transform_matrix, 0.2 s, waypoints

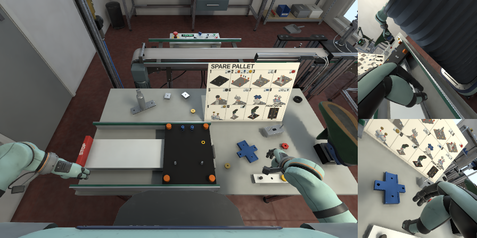R 289 -362 95, 0 1 -100, 94 -35 0, 41, tips 12 13 104, 20 67 106, 5 67 105. L 223 347 125, 0 0 -100, -1 100 0, 0, tips 12 -31 104, 13 -48 106, 6 -36 62. Base. Head 0 54. Camera 72 1 718, 57 0 -82, 0 -100 0
right matrix: 0.350 0.937 0.001 0.289 0.937 -0.350 0.005 -0.362 0.005 -0.001 -1.000 0.095; gripper: 0.041; thumb: 0.012 0.013 0.104; index: 0.020 0.067 0.106; middle: 0.005 0.067 0.105
left matrix: -1.000 -0.011 -0.001 0.223 -0.011 1.000 -0.001 0.347 0.001 -0.001 -1.000 0.125; gripper: 0.000; thumb: 0.012 -0.031 0.104; index: 0.013 -0.048 0.106; middle: 0.006 -0.036 0.062
base: 0.000 0.000 0.000
head: 0.001 0.948

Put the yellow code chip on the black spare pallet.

right matrix: 0.448 0.894 0.002 0.264 0.894 -0.448 0.000 -0.413 0.001 0.002 -1.000 0.080; thumb: 0.012 0.014 0.104; index: 0.020 0.066 0.106
left matrix: -1.000 -0.011 -0.002 0.223 -0.011 1.000 -0.002 0.347 0.002 -0.002 -1.000 0.125; thumb: 0.012 -0.030 0.105
